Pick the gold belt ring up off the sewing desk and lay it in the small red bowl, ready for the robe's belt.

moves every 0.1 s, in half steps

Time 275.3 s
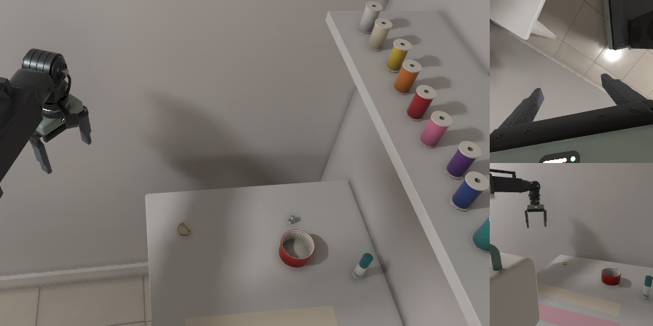C549 R419729440500600500443500418110e415662416

R500500500500500500483
R516500493498500499500
R542500486498498496467
R571498476495496492500
R594498466493496489477
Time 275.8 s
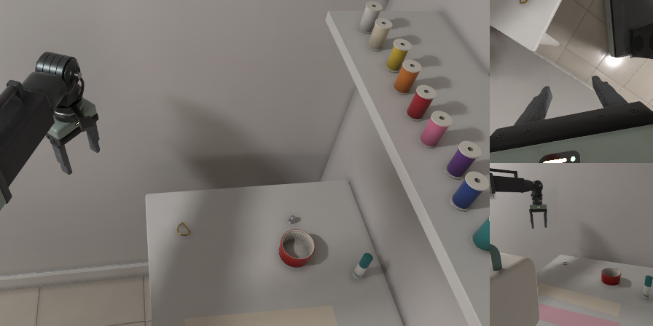C549 R431729437504600497444500417063e421662415

R606496462492496486500
R610496462492496486500
R610494462492494486500
R610494462491494485500
R610492462491496485500
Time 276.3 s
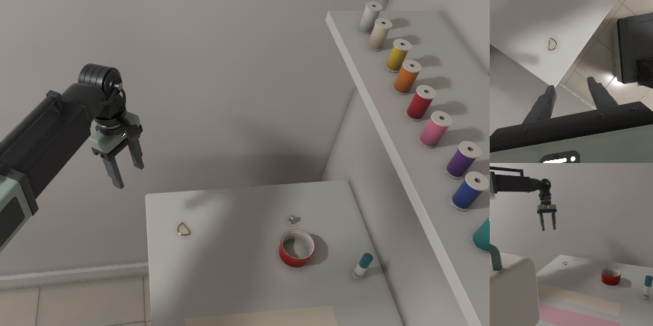C549 R458728427515598491448500415060e439662410

R611492465491496485500
R611490465492494486500
R611488465492494486500
R593488470492496486500
R569492479495498490500
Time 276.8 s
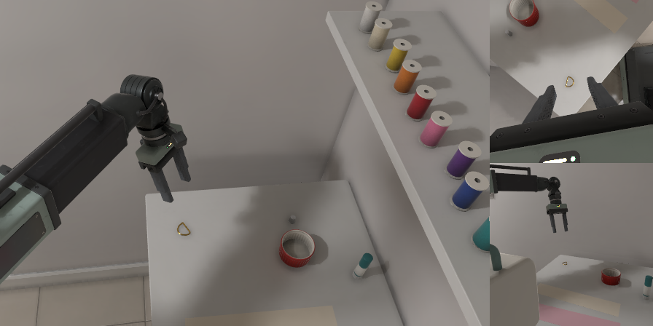C549 R489726417528595484452500412060e457662406

R541494487497498493500
R515496495
hold
hold
hold
R500504500
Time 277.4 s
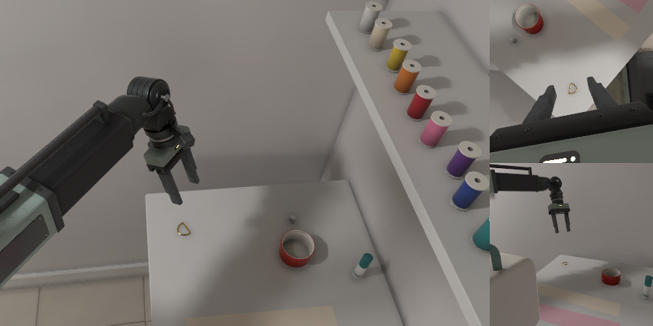C549 R492725416530594484452500412060e460662405

R500512500e500512500
R500522500e500524500
R500534500e500534500
R500544500e503542499
R500554500e506544499
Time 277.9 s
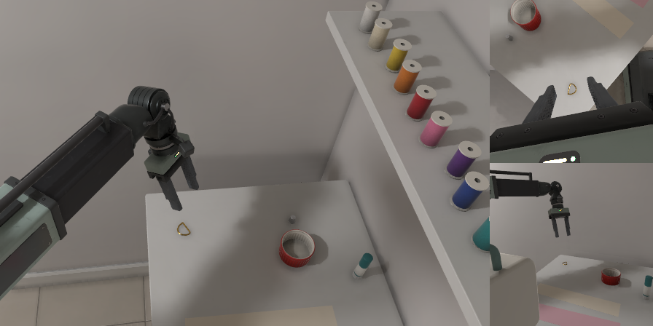C549 R492732416530594484452500412060e460669405

R500554500e507542497
R500554500e504542498
R500554500e503542499
R501554498e503544499
R501552498e500542500
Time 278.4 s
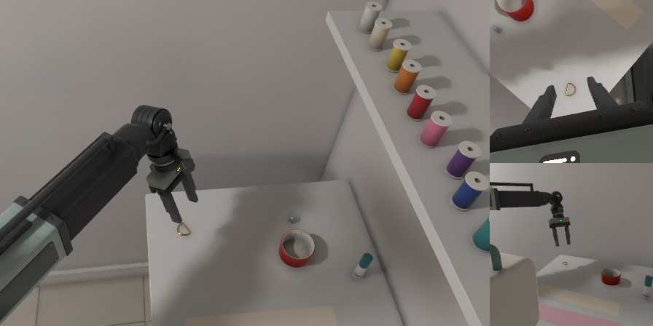C549 R492744416528595485452500412060e461682405

R500552500e500542500
R500552500e499544502
R500552500e502542501
R500552500e502542501
R500554500e502544501
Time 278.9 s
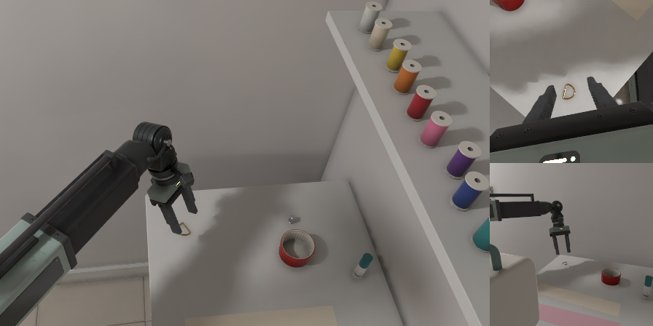C549 R492758416529595485452500412060e461694405

R500554500e500544500
R500552500e500542500
R500548500e499542502
R500540500e493544503
R500526500e495530504
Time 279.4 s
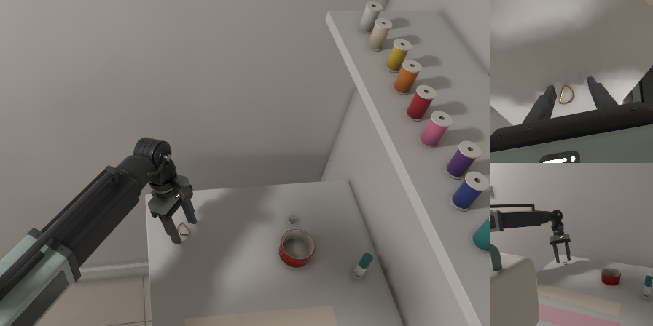C549 R492770416530594484452500412060e460707405

R500510500e499512502
hold
hold
R493500503500502500460
R489500507500502500460
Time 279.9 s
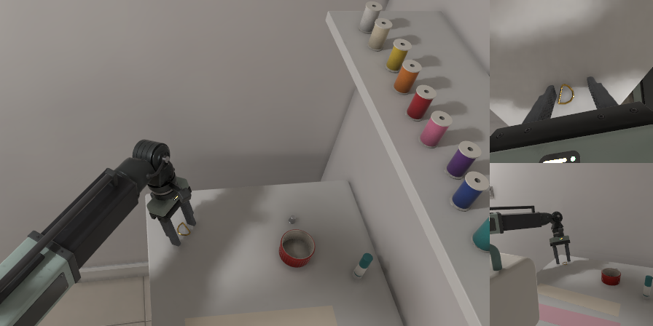C549 R492771417530594484452500412060e460708405

R491500506500500500460
hold
R500500500500500500476
hold
hold
